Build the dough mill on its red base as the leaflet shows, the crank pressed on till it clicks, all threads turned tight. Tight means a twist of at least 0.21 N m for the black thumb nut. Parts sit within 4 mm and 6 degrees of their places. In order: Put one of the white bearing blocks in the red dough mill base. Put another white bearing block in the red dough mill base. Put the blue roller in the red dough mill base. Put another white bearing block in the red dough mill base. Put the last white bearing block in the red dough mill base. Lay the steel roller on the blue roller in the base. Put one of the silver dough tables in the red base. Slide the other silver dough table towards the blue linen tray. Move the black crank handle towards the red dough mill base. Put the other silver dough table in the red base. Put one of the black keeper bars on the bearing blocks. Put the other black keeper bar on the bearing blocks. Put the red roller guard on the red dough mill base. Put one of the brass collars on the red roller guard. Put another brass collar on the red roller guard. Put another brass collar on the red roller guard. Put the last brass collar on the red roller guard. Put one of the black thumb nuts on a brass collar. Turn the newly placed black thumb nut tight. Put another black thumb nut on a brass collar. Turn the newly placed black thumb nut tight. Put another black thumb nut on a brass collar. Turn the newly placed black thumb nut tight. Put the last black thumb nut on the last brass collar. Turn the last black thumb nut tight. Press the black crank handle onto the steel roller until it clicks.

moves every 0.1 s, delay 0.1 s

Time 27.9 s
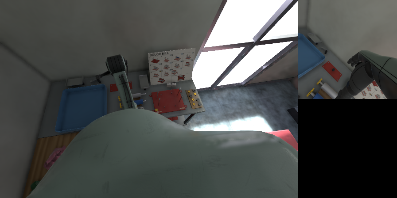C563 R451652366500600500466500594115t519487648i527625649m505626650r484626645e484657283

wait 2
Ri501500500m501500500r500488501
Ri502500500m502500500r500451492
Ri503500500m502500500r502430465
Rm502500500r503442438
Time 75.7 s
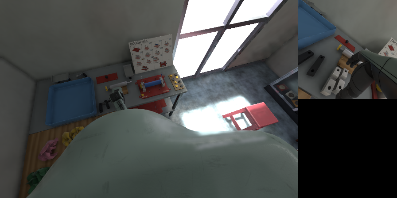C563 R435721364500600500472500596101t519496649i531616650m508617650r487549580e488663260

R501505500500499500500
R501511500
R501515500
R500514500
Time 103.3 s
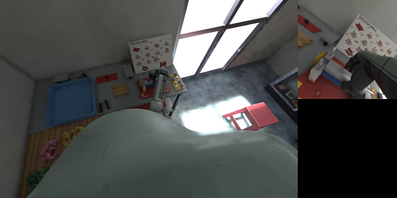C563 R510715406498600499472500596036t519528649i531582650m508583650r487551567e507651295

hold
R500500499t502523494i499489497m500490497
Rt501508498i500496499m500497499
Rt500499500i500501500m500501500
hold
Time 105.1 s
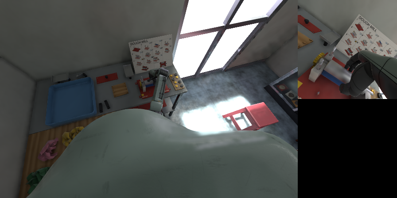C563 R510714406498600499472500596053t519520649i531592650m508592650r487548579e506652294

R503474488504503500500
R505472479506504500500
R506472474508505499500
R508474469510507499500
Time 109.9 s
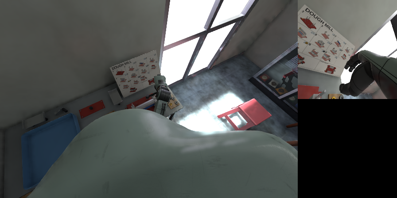C563 R518689377506594535494466594053t519520649i531592650m508592650r487548579e496665249

B500500535
R498501501 B500500543
B500500549
B500500554
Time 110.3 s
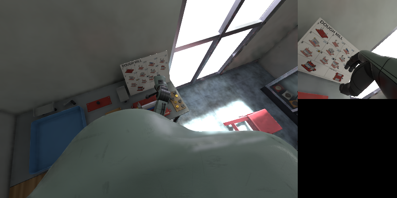C563 R518690376506594534494466594053t519520649i531592650m508592650r487548579e497665248

B500500559
R499500501 B500500563
B500500564
B500500564
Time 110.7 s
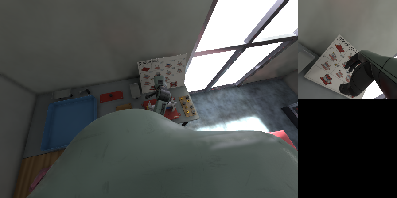C563 R518690376506594534494466594053t519520649i531592650m508592650r487548579e497665248

B500500564
B500500561
B500500557
B500500553
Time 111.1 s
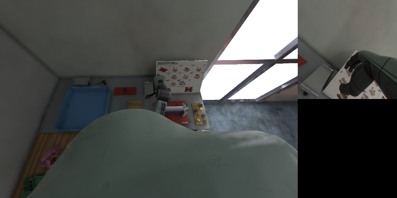C563 R518690376506594534494466594053t519520649i531592650m508592650r487548579e497665248

B500500547
B500500540
R501500499 B500500532
B500500524
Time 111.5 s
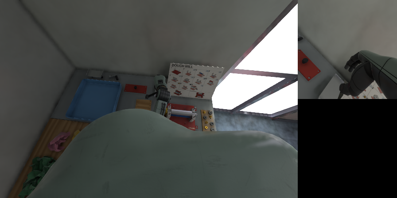C563 R518690376506594534494466594053t519520649i531592650m508592650r487548579e497665248

R501500500 B500500515
R502500500
hold
hold
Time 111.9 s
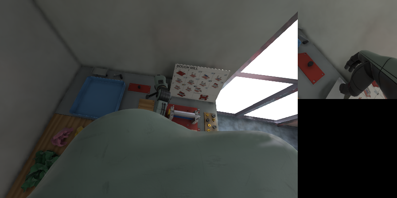C563 R518690376506594534494466594053t519520649i531592650m508592650r487548579e497665248

hold
hold
R506506511495502501500
R513514524490505501500
R518519533487507502500
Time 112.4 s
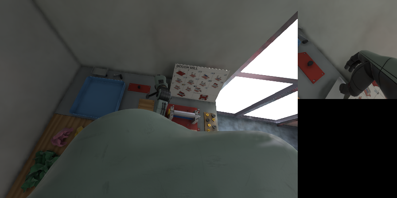C563 R522693381506596527497473596053t519520649i531592650m508592650r487548579e499664257

R521521537485507503500
R521521536485507503500
R518519531487507503500
R516518528489506502500
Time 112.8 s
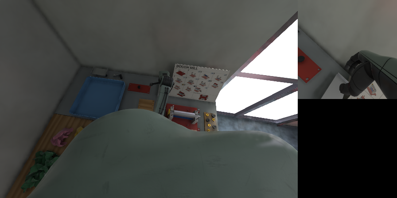C563 R529702393503600507508493599053t519520649i531592650m508592650r487548579e506658280

R515518527490506502500
R514519524491505502500
R511520519493504502500
R507515512496503501500
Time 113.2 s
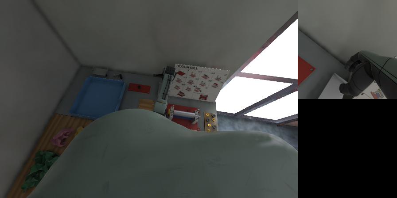C563 R536710404499600491515509598053t519520649i531592650m508592650r487548579e512649298

hold
hold
hold
hold
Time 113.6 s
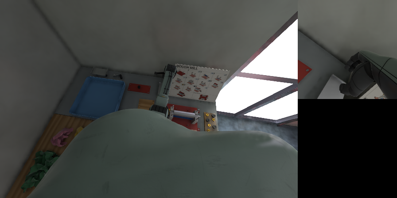C563 R537713406498599489517512598053t519520649i531592650m508592650r487548579e512648300

hold
hold
R499500501
R499500501
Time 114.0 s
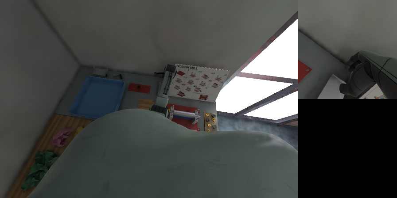C563 R537713406498599489517511598053t519520649i531592650m508592650r487548579e512648300

R500500501
hold
hold
Rt500502500i500497500m500498500
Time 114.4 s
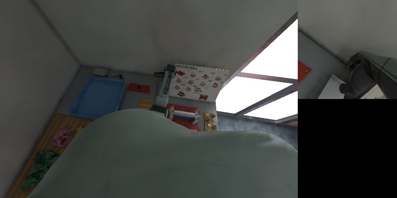C563 R537713406498599489517511598053t519520649i531592650m508592650r487548579e512647300

Rt500506500i500493500m500494500
Rt500509500i500490500m500491500
Rt500511500i500489500m500490500
Rt500511500i500493500m500490500
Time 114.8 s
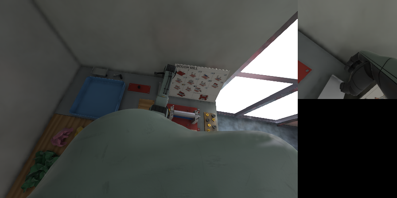C563 R537713406498599489517511598038t519527649i531583650m508585650r487548579e512647300

Rt500509500i500493500m500495500
Rt500503500m500495500
Rm500499500
Rt501507498i499495498m500494498r500500499
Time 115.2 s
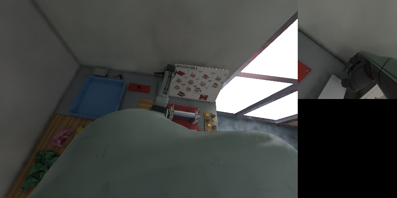C563 R537713406498599489517511598020t519536649i531575650m508577650r487548579e512647300

Rt500501500i500500499m500498500r500500501
Ri500501500r500500501
hold
Rm500501500
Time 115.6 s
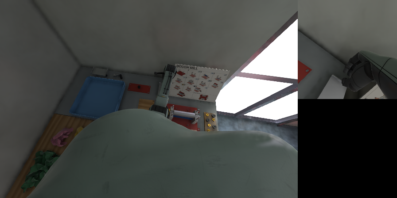C563 R537713406498599489517511598018t520537649i531575650m508575650r487548580e512647300

hold
hold
hold
R500499499
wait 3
R503502496
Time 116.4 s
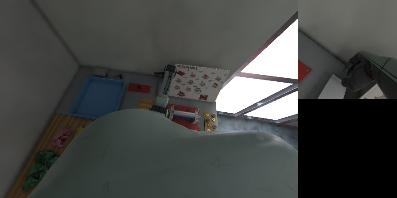C563 R537713406498599489517511598018t520537649i531575650m508575650r487548580e512648300

R505504493500499501500
R504511493
R502518496
R499519497
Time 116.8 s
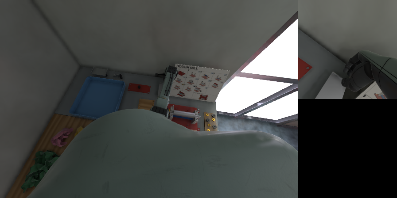C563 R538716404498599489516511598018t520537649i531575650m508575650r487548580e513648298

R499515498
R499508499
R500502499
hold
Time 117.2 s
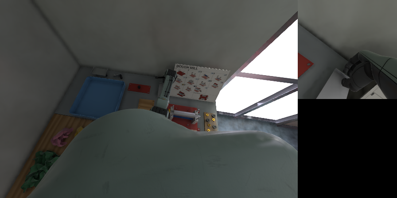C563 R538722403498599489516511598019t520537649i531575650m508575650r487548580e513649298

hold
Rt500502500i500498500m500498500
Rt500505500i500495500m500495500
Ri500495500
Rt500506500i500495500m500495500
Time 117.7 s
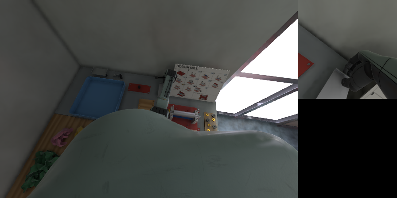C563 R538721403498599489516511598013t520539649i531572650m508572650r487548580e513649298

Rt500506500i500495500m500495500
Rt500506500i500495500m500495500
Rt500507500i500499500m500499500
Rt500507499
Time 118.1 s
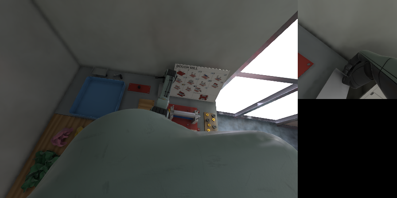C563 R538721403498599489516511598004t520544650i531567651m508567650r487548580e513649298

Rt501516494i498491497m499492496r500500498
Rt503530486i497483493m498484492r500500496
R500500500t506539478i495477489m498479488
R500491500i495479490r500500496
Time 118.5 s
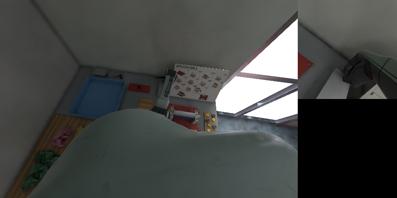C563 R538721403498599489516511598000t519548648i532565650m507566650r487549577e513649298

R500479500t505539479m499481489r500500497
R500464500r500500497
R500451500499501500500i498478490m498483491r500501497
R501440499
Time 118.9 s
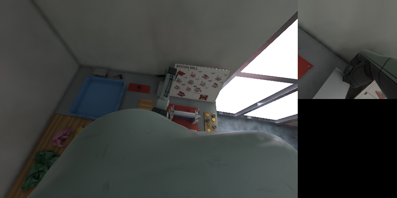C563 R538710403498599489517511598000t520548648i527565650m509564648r487549573e512649297

R503434496499502500500i498479491r500501497
R506433490499505500500i496481491m495482490r500501497
R508435484499507500500i494483492r500501497
R512440475499511501500
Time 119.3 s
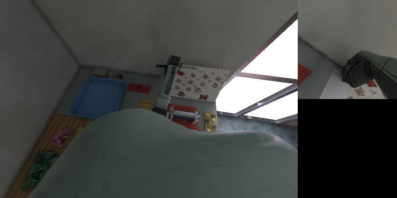C563 R540682399498599490522510597000t519547648i533562649m508565649r487550569e513649297

R517448467498516501500r500501498
R521464458498519501500
R524479452498522500500
R527494446498525500500
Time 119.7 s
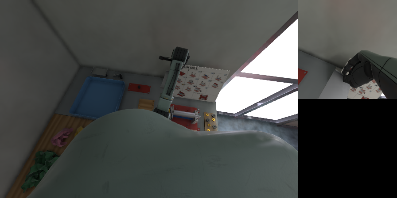C563 R547663384495599492546510588000t518547648i532563649m505564649r487551567e515652292

R528504442498527501500
R529510439498527501500
R530512439498527500500t507541479i495482491
R530512439498528500500
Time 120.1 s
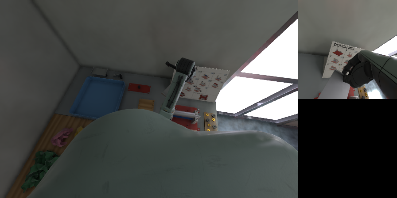C563 R559665358491599494576511564000t518547648i532563649m505564649r487551567e513658277

R529512439498528500500
R529513440498528500500
R529516440498528500500
R528523442498526500500
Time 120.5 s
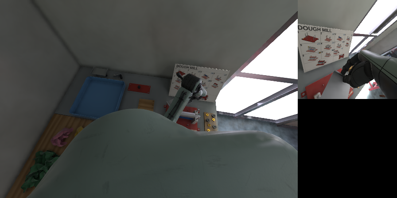C563 R572670332488599498596512526000t518546649i535561648m505564649r487551567e510662263

R526531446499524499500
R521542454499521499500
R517552463499517500500i491483492
R512557475499512500500
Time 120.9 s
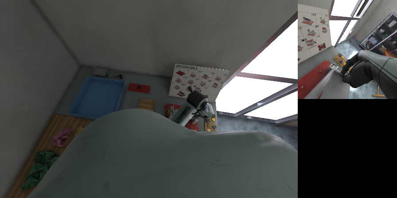C563 R582686310488599502599512493000t518546649i535561648m505564649r487551567e502664252

R507556485499508499500i490482491m501481489
R503545492499504499500
R501531496t508542478i491481490m500482490
R500516498
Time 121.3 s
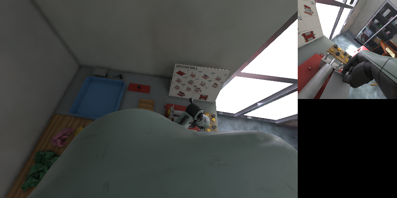C563 R584708304488599502598512483000t518546649i532562649m508564649r487551567e497665247

R500505499i494481491m498484492
hold
hold
hold
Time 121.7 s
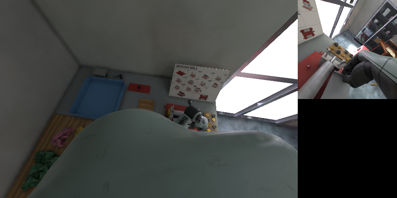C563 R584710304489599502598511483000t519546649i534560649m512565649r487551567e497665247

hold
R501502500501506503500t509542478i492483491m495483491
R502504500501512506500
R503504500501514507500
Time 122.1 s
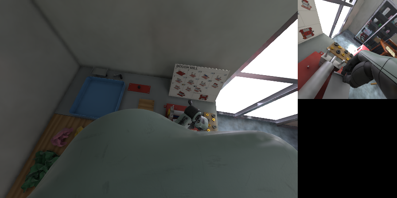C563 R585711304485599504595515475000t519546649i530561649m512565649r487551567e500665249

R503504499501513506500i496483492
R502504499501507504500
R500503500500502502500
R499501500t510543477i499484492
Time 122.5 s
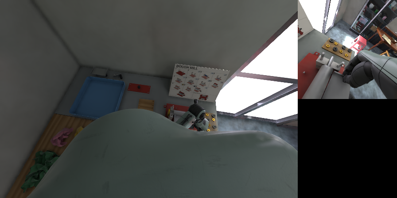C563 R585713304480598508591521464000t518546649i527562649m511565649r487551567e502664251

hold
Rm495482490
hold
R500502500
R499509500
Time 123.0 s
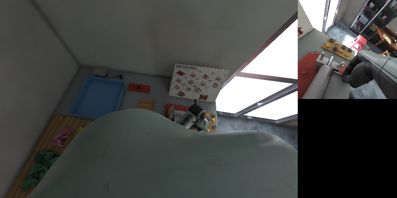C563 R585714304480598507591521464000t518547649i528562649m510565649r487551567e503664251

R499515500
R498512500
Rt511541478m496480489
hold
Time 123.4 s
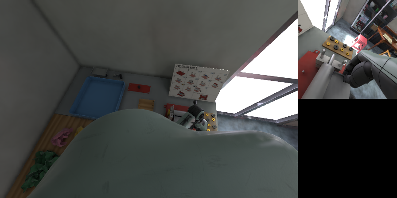C563 R585718304480598507591521464000t518547648i528562649m510566649r487551567e502664251

hold
R500500500t508532485i499488495m496485492
Rt502512497i500496499m498495498
Rt500499500i500501500m501500500
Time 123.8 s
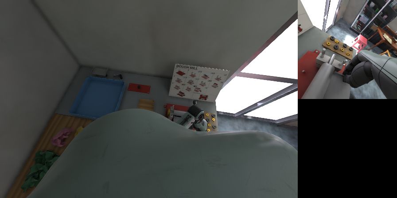C563 R585718304480598507591521464000t518546649i528562649m509566649r487551567e502664251

Rm501500500
Ri499501500m501501500
Rt501501499i500501500m500501500
Rt501499499i500503500m500503499
Rt501494499i500509500m500507499r500499504
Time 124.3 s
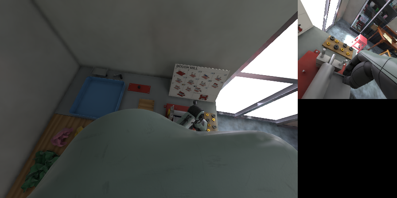C563 R585718304480598507591521464004t518543649i528565649m511568650r487551567e502664251

Rt501492500i501510501m499508500r500499506
Rt501494501i502507501m499505501r500499507
Rt500498501m498501501r500499507
Rt500501500i502501500r500499506
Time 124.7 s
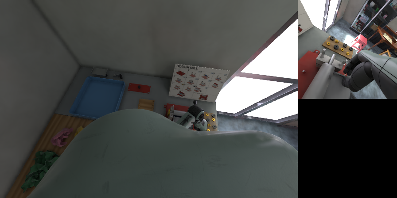C563 R585718304480598507591521463019t519536649i529574650m510576650r487550574e502664251

Rr500499504
Rr500499502
R500498500
R499486500r500500501
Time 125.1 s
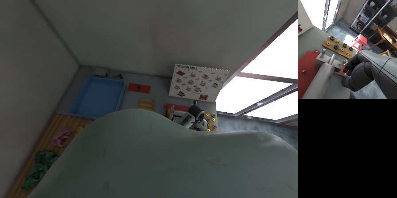C563 R585718304480598507591521463018t519538649i531574650m509575650r487548579e502664251

R495473503500498499500
R484462512499492499500
R471456521498485499500
R460459529497479499500
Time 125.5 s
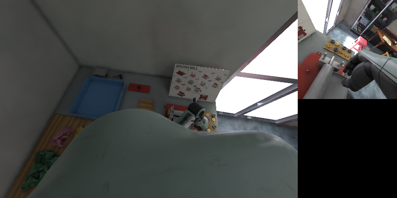C563 R578702309481598504595519474018t519538649i531575650m509575650r487549580e501664251

R452467535497476499500
R448473537497474499500
R446476538497473499500
R445478539498472498500
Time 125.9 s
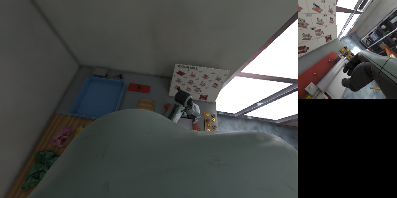C563 R560690322485599494599515506018t519538649i531575650m509575650r487549580e499664252

R444479538498472498500
R444479538499472498500
R445479539499472498500
R445479538499472498500
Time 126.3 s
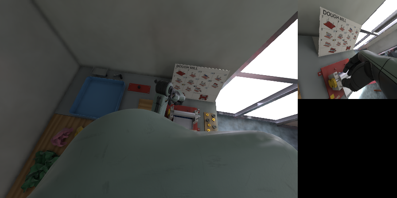C563 R533679341497599485586510550018t519538649i531575650m509575650r487549580e498664258

R444479538500473498500
R444478538500473498500
R444478537500472498500
R444479537501472497500
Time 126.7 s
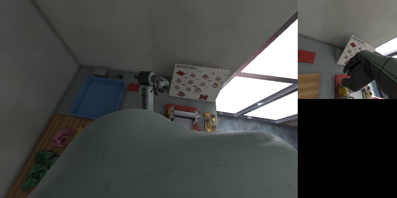C563 R512671355507599485563508577018t519538649i531575650m509575650r487549580e495662270

R444479537502472497500
R444479537502472498500
R445479536502472498500
R445479537503472498500
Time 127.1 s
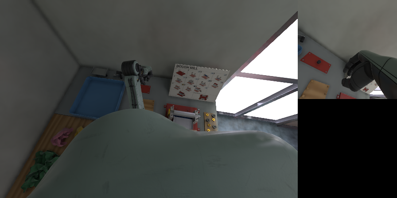C563 R488662372517598491526504597018t519538649i531575650m509575650r487549580e488657283

R445478537503473499500
R445478536504473499500
R445479536504472499500
R446479535504472499500
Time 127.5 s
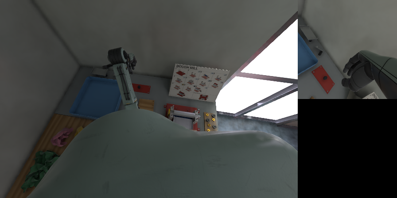C563 R465652388522597504485500599018t519538649i531575650m509575650r487549580e480650296

R446478536505472499500
R447479536505472500500
R447479536505472501500
R447478536505472501500
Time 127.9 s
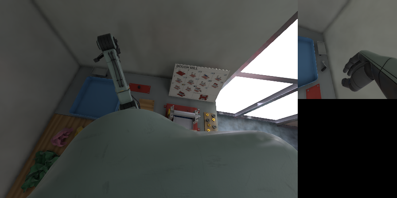C563 R438642406519596520441495581018t519538649i531575650m509575650r487549580e473639309

R448478536505473501500
R452480533504475502500
R456483530504476503500
R461485527504479503500
